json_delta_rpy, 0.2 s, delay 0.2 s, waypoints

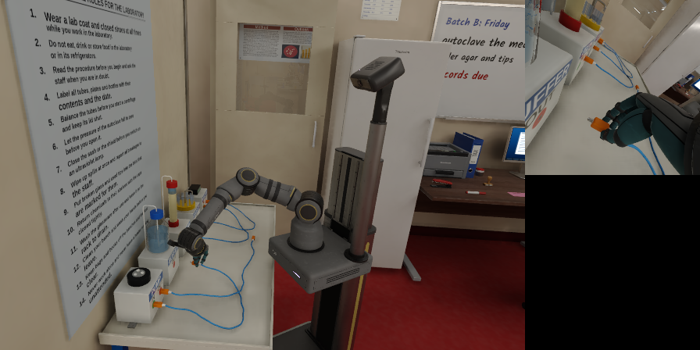R 461 -133 60, 8 -19 -98, -80 -59 5, 7, tips 12 29 105, 21 49 106, 4 49 105. Base. Camera 804 912 813, -47 -82 -34, -87 48 5

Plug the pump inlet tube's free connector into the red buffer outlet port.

{"arm": {"position": {"x": 24.1, "y": -1.9, "z": -4.0}, "rotation": {"roll": -0.4, "pitch": -0.6, "yaw": 13.0}, "grip": 0.00, "thumb": {"thumb_x": 3.0, "thumb_y": 16.0, "thumb_z": -5.0}, "index": {"index_x": -3.0, "index_y": -9.0, "index_z": -3.0}, "middle": {"middle_x": 1.0, "middle_y": -8.0, "middle_z": -3.0}}, "base": {"forward": 0.0, "left": -0.3, "turn_left": 0.0}}
